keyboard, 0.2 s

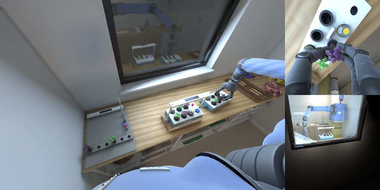R 778 742 650, 4 100 -1, 83 -4 -56, 21, tips 0 -21 176, 15 21 178, -15 23 178. Base. Camera 885, 0 74 68, 100 1 0

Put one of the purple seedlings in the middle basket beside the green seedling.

> f15 s1 x14
